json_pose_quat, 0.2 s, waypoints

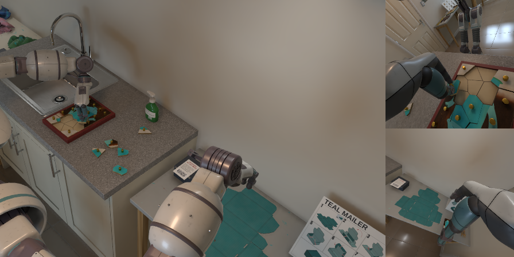R 606 -571 1356, 0 0 -100, 100 0 0, 119, tips 21 -14 152, 30 130 154, 6 130 155. L 663 386 993, 0 -1 -100, 57 82 -1, 0, tips 22 -44 153, 24 -72 156, 9 -54 86. Base. Camera -73 -968 2286, 57 49 -66, 71 -70 10
{"right": {"position": [0.606, -0.571, 1.356], "rotation": [0.000, 0.707, 0.707, -0.001], "gripper": 0.119, "thumb": [0.021, -0.014, 0.152], "index": [0.030, 0.130, 0.154], "middle": [0.006, 0.130, 0.155]}, "left": {"position": [0.663, 0.386, 0.993], "rotation": [0.004, 0.300, 0.954, -0.006], "gripper": 0.000, "thumb": [0.022, -0.044, 0.153], "index": [0.024, -0.072, 0.156], "middle": [0.009, -0.054, 0.086]}, "base": [0.000, 0.000, 0.000]}

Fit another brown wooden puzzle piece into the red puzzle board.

{"right": {"position": [0.606, -0.571, 1.355], "rotation": [-0.001, 0.707, 0.707, -0.001]}, "left": {"position": [0.670, 0.402, 0.988], "rotation": [-0.003, 0.430, 0.903, 0.005], "thumb": [0.023, -0.049, 0.152], "index": [0.025, -0.067, 0.154]}}
